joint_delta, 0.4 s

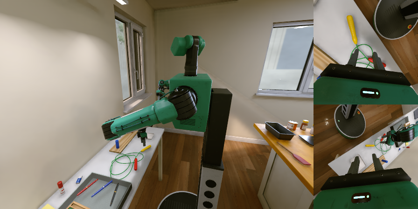R joints 109 102 -113 122 -64 81 -145, 355 -423 1203, -6 53 -85, 30 82 49, 40. L joints 66 5 -107 93 -115 71 -44, 421 -95 931, -2 -4 -100, -66 75 -2, 44. Torso joints 863. Base. Camera 20 804 1606, 28 -91 -31, -96 -29 -1

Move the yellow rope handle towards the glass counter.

R500499500501500499501500 L457379505334497511557500 B500500500
